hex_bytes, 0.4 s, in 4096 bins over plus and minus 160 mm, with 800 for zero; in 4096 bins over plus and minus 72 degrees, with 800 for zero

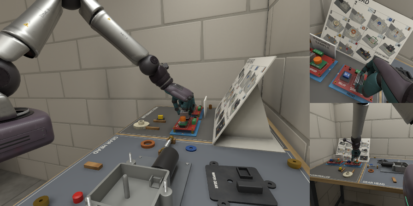R 110 194 664, 9 97 24, 93 0 -36, 17, tips 15 24 124, 15 66 125, 7 45 63, -10 42 56, -22 42 51. Camera 263, -1 22 98, 100 7 0

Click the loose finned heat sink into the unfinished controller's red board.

7F881180B800800800FC4800800800800800800800800800800800800800800800
